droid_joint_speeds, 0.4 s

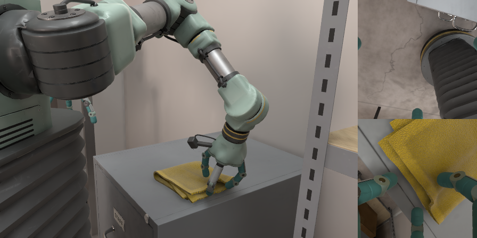R joints 107 5 132 118 79 76 50, 389 -388 39, 24 27 -93, 95 -24 17, 57, tips 0 -37 147, 31 18 147, -32 18 147. L joints 98 24 -97 103 -115 102 -44, 474 75 159, 0 0 -100, 0 -100 0, 142, tips 0 82 147, 71 -41 147, -71 -41 147. Torso joints 260. Camera -316 -441 394, 94 20 -26, 21 -98 1

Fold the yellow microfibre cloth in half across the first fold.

[-0.16, -0.06, -0.05, -0.04, 0.05, 0.16, -0.06, 0.60, 0.000, 0.000, 0.000, 0.000, 0.000, 0.000, 0.000, 0.000, 0.000, -0.01, 0.00, 0.00, 0.00, 0.00, 0.00, 0.00, 0.00, 0.000, 0.000, 0.000, 0.000, 0.000, 0.000, 0.000, 0.000, 0.000, 0.003]
